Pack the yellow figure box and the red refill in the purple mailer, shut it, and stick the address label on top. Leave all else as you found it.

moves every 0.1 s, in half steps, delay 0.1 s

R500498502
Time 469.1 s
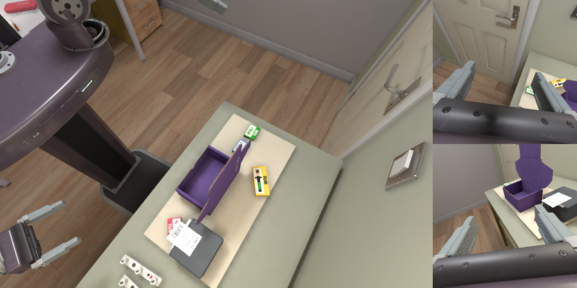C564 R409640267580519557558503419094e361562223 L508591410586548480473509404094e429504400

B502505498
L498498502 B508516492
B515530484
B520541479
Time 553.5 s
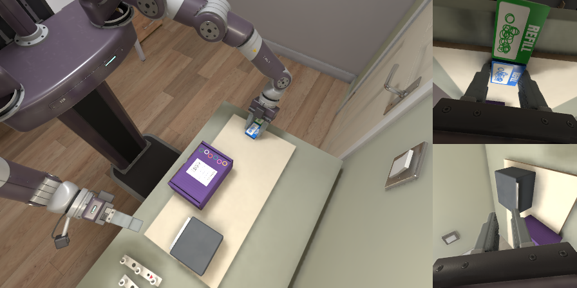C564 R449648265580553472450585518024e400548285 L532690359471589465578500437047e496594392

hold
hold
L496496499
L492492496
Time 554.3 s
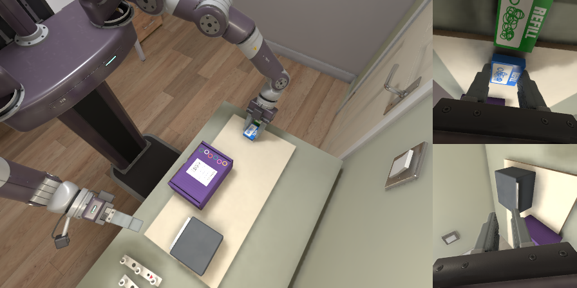C564 R449648265580553472450585518024e400548285 L529687356472589464579500438044e497589390

L466490452500490500500
L465492448500488500500
L467496454500490500500
L472502463500494500500
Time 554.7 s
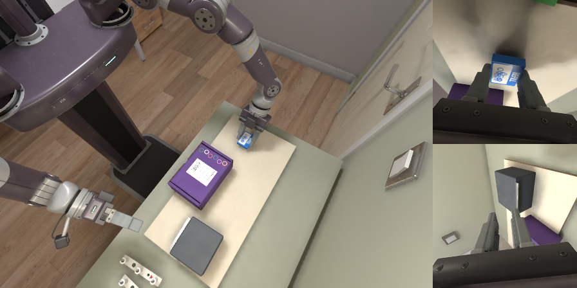C564 R449648265580553472450585518024e400548285 L522686345475589463583500444044e495581383

L480508475498496501500
L487512485
L491514492
L495510497
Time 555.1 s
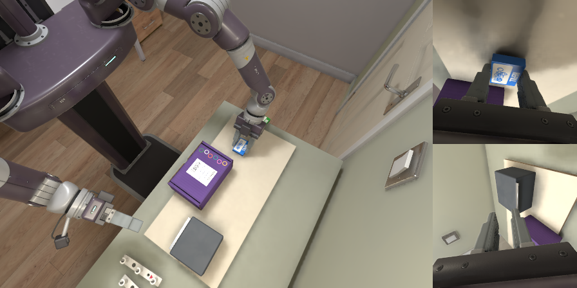C564 R449648265580553472450585518024e400548285 L519688340476589462584500446044e493582379

hold
L498500501
hold
hold
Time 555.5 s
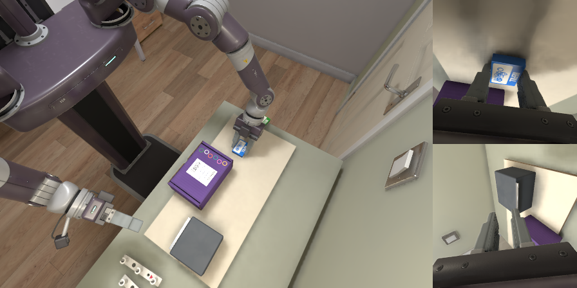C564 R449648265580553472450585518024e400548285 L518689340476589461584500446044e493582378

hold
L499498503500500500529
hold
hold
hold
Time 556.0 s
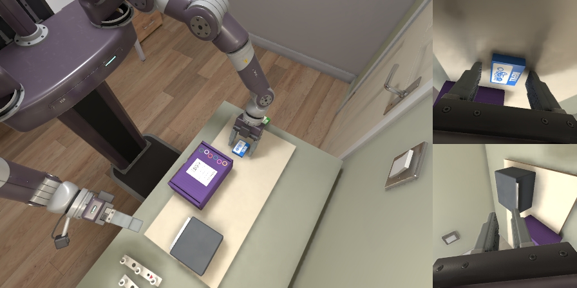C564 R449648265580553472450585518024e400548285 L519689340476589461584500446073e493583379

L499492503
L501482504
L504470507500496500500
L506460513498492501500
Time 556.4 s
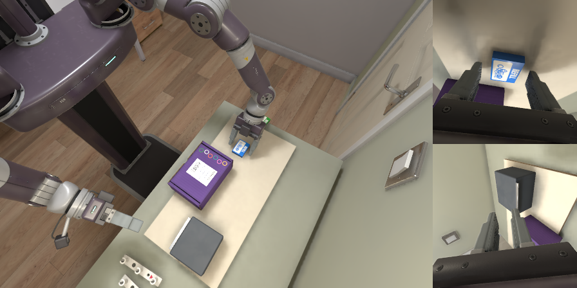C564 R449648265580553472450585518024e400548285 L519687340476589461585500447073e494581379

L511460522497482503500
L518470532494466506500
L525484540490452509500
L529492546488442510500
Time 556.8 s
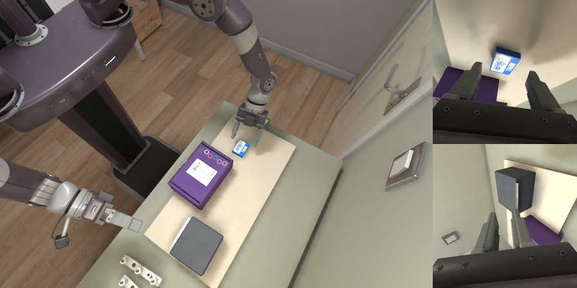C564 R449648265580553472450585518024e400548285 L522680346482587454593501464073e495573383

L527496548486438510500
L530498549486438510500
L530498549486438510500
L530498549488438510500
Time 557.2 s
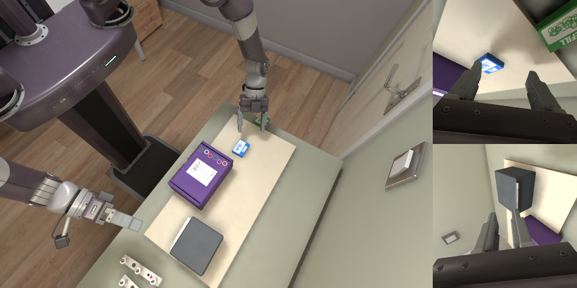C564 R449648265580553472450585518024e400548285 L530680357502580440599509514073e498571397

L532498549488438510500
L531498551486438510500
L531498551488438510500
L531498551488440510500
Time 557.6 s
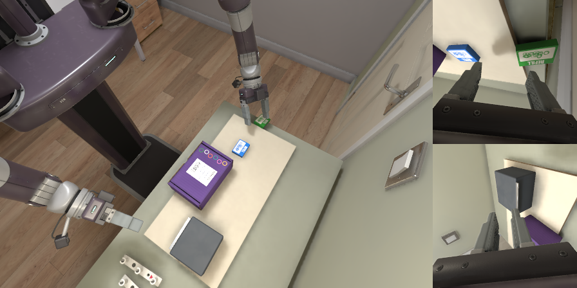C564 R449648265580553472450585518024e400548285 L536680367521576439584518551073e498571403

L524500545490448507500e504500520
L516498533493464504500
L510498518496480501500
L504498505498492501500
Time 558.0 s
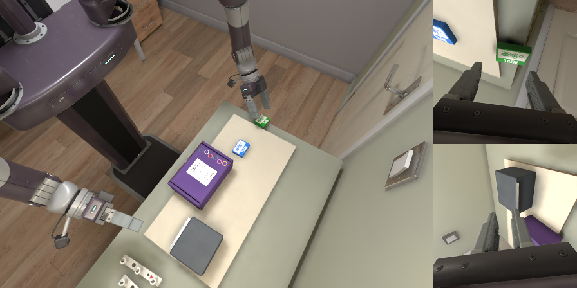C564 R450647265580553472450585518024e400548284 L541680375537574444562526574073e498571408

hold
L498498501
L498498501
L500502500
L501506497
